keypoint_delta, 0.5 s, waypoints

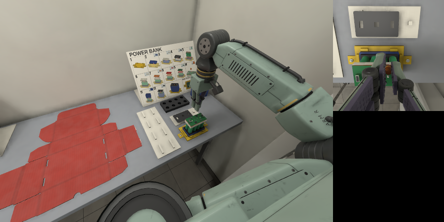R 136 359 386, 0 100 1, 89 0 46, 7. Base. Head -22 46. Camera 489, 0 72 70, 100 0 0

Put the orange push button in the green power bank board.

R494519465503499500495499496 B500500500 E501500
